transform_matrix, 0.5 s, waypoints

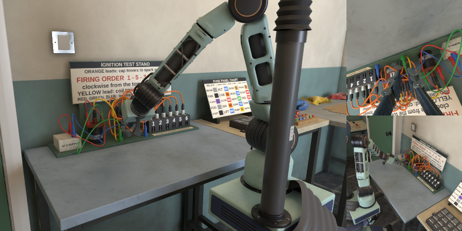R 504 216 111, 83 -15 -54, 18 98 1, 18. Base. Camera -398 655 387, 79 -57 -23, -58 -81 2
matrix: -0.531 0.177 0.829 0.504 0.101 0.984 -0.145 0.216 -0.842 0.006 -0.540 0.111; gripper: 0.018
base: 0.000 0.000 0.000

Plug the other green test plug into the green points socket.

matrix: -0.533 0.180 0.827 0.455 0.100 0.984 -0.150 0.224 -0.840 0.002 -0.542 0.134; gripper: 0.017
